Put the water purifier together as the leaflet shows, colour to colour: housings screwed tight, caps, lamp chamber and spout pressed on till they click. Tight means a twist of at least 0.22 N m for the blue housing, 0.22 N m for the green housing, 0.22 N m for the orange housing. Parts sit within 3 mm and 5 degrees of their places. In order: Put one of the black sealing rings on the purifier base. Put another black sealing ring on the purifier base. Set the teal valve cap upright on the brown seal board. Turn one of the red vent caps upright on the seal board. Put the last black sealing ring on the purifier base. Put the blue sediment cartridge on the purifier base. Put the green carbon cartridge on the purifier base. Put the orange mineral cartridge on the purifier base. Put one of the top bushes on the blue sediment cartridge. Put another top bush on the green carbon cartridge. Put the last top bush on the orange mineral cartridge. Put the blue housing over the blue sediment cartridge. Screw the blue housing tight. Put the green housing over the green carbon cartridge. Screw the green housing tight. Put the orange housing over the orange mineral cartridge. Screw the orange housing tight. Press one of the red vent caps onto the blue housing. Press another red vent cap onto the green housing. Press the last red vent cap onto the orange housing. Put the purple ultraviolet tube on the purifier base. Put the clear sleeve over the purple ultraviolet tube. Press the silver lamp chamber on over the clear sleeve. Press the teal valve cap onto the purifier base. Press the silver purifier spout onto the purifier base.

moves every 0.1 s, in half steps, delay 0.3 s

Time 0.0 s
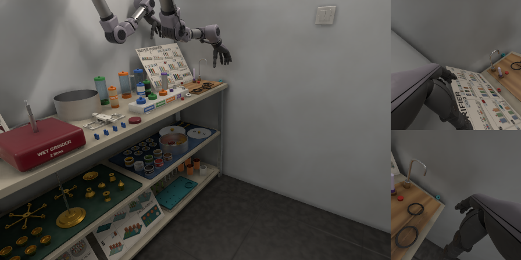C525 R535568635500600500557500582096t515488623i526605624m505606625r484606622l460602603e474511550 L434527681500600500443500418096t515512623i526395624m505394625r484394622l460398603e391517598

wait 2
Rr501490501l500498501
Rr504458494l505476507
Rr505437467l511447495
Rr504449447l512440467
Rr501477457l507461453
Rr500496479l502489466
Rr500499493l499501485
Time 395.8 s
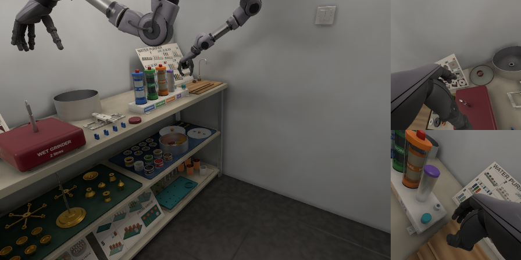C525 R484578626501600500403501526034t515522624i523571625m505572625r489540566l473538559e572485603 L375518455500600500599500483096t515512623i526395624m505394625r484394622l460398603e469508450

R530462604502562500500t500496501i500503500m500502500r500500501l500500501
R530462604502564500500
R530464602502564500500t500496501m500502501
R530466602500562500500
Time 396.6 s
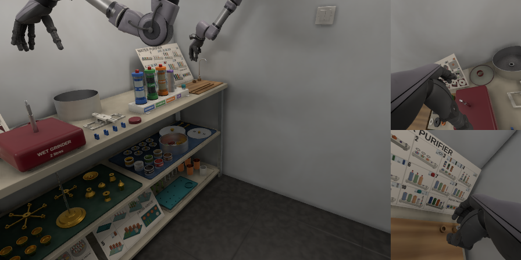C525 R496562668500600499459500591032t515523624i523570625m505571625r489540566l473538560e563457630 L375518455500600500599500483096t515512623i526395624m505394625r484394622l460398603e469508450

R520508559500536500500
R514514535500524500500
R507512514
hold
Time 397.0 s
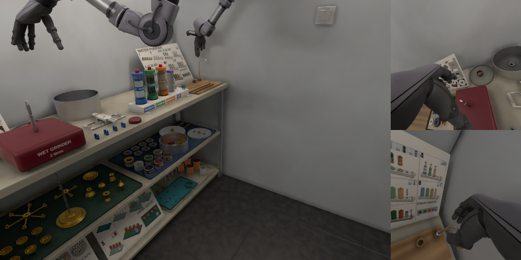C525 R501559688500600500497500600032t515523625i523571625m505571625r489540566l473538560e557456634 L375518455500600500599500483096t515512623i526395624m505394625r484394622l460398603e469508450

hold
hold
R500518500
R500536500500500498500
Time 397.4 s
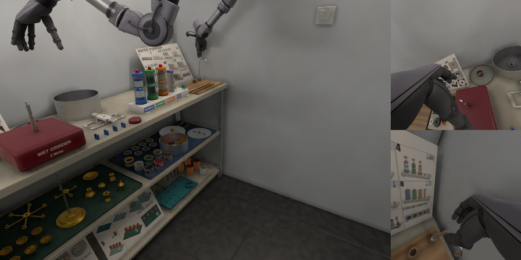C525 R503561693499600500508500600032t515523625i523571625m505571625r489540566l473538560e557463631 L375518455500600500599500483096t515512623i526395624m505394625r484394622l460398603e469508450

R500544496
R500540498
R500534500
R500526498t500503500m500498500
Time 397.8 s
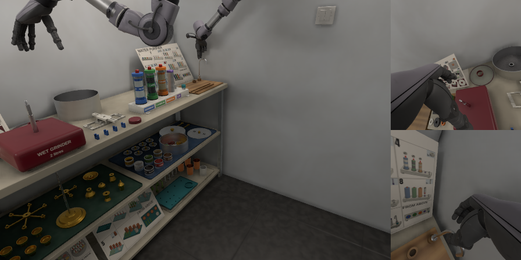C525 R503565693500600500508500600032t515523625i523571625m505571625r489540566l473538560e557470627 L375518455500600500599500483096t515512623i526395624m505394625r484394622l460398603e469508451

R500518500t500506500i500496501m500495500
R500512500t500506500i499493501m500491500
Rt500505500i499490500m500495500
R500502500t500504500i499494500m500495500
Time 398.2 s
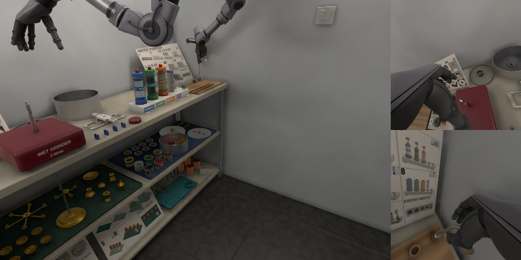C525 R503572692500600500508500600031t515524625i523571625m505570625r489540566l473538560e554480622 L375518455500600500599500483096t515512623i526395624m505394625r484394622l460398603e469508451

Rt500504500i500496500m500497500
Rt500503499i500497499m500497499r500500499l500500499
Rt500501500i500497500m500499500r500500499
Rt500503500i500495500m500496500r500500501
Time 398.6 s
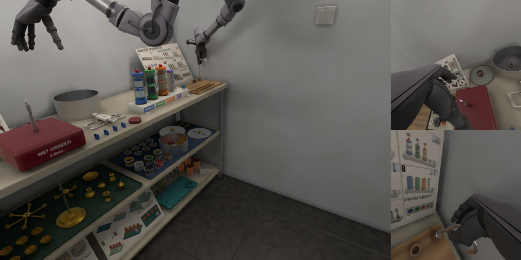C525 R503573693500600500508500600016t515531625i522562626m505563625r489540566l473538560e554482621 L375518455500600500599500483096t515512623i526395624m505394625r484394622l460398603e469508450

Rt500503500i500495500m500496500r500500501
Rt500505500i499494500m500495500l500500501
Rt500505500i499494500m500495500
Rt499500500i500499499m500495500
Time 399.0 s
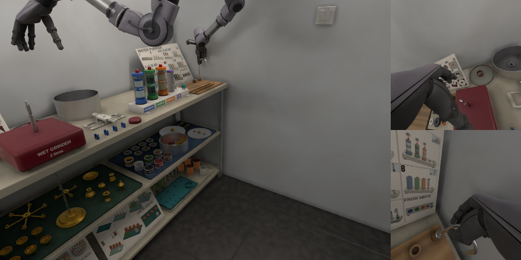C525 R503573693500600500508500600010t515533624i521558626m505560625r489540566l473538559e553482621 L375518455500600500599500483096t515512623i526395624m505394625r484394622l460398603e469508450

Rt500502500i500496499m500499500
R500498500t501507498i500495498m500499499r500500499l500500499
R500492500t501512496i499493498m500498498r500500497l500500497
R500488500t501509497
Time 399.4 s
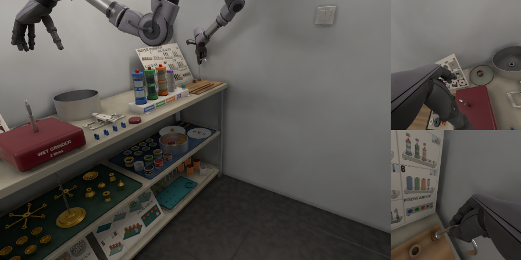C525 R503573693500600500508500600002t515536625i521554626m505554626r489540566l473538560e553482621 L375518455500600500599500483096t515512623i526395624m505394625r484394622l460398603e469508450

R500478500t501509497i499493498m500496498r500500497
R500470500r500500497l500500498
R502464502r500500497l500500498
R500466500r500500497l500500498
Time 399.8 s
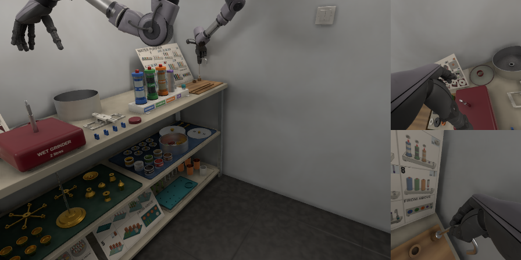C525 R503572693500600500508500600001t515538624i521553626m505554625r489540564l473538557e554480621 L375518455500600500599500483096t515512623i526395624m505394625r484394622l460398603e469508450

R500478500r500500497l500500498
hold
Rr500501498l500501498
hold
